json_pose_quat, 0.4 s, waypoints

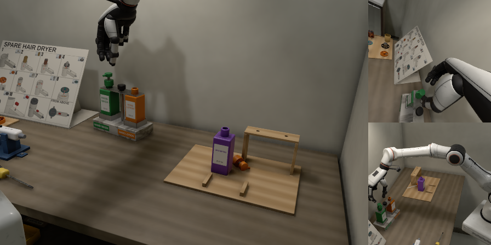R 684 423 1081, -7 5 -100, 24 97 3, 48, tips 21 31 177, 34 100 178, 9 102 178, -14 57 94, -30 55 85. Base. Camera 61 -552 1306, 67 65 -37, 71 -71 4
{"arm": {"position": [0.684, 0.423, 1.081], "rotation": [0.038, -0.121, -0.992, -0.019], "gripper": 0.048, "thumb": [0.021, 0.031, 0.177], "index": [0.034, 0.100, 0.178], "middle": [0.009, 0.102, 0.178], "ring": [-0.014, 0.057, 0.094], "little": [-0.030, 0.055, 0.085]}, "base": [0.000, 0.000, 0.000]}

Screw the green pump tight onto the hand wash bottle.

{"arm": {"position": [0.682, 0.427, 1.051], "rotation": [0.001, -0.101, -0.995, -0.002], "gripper": 0.045, "thumb": [0.022, 0.033, 0.177], "index": [0.033, 0.100, 0.178], "middle": [0.009, 0.100, 0.178], "ring": [-0.014, 0.058, 0.094], "little": [-0.029, 0.055, 0.085]}}
